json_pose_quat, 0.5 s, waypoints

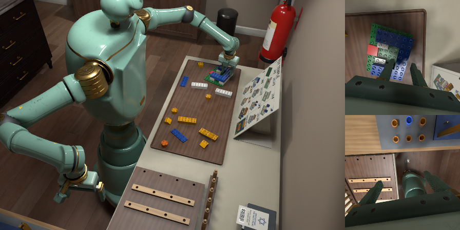R 158 -562 226, 0 0 -100, -99 -17 0, 110. L 513 483 74, 5 13 -99, 95 -30 1, 44. Base. Camera 546 -927 1091, -18 68 -72, 96 28 2
{"right": {"position": [0.158, -0.562, 0.226], "rotation": [0.001, -0.765, 0.644, -0.002], "gripper": 0.110}, "left": {"position": [0.513, 0.483, 0.074], "rotation": [0.038, -0.803, -0.591, -0.060], "gripper": 0.044}, "base": [0.000, 0.000, 0.000]}

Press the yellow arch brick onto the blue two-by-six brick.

{"right": {"position": [0.158, -0.562, 0.225]}, "left": {"position": [0.505, 0.308, 0.087], "rotation": [0.033, -0.609, -0.792, -0.035]}}
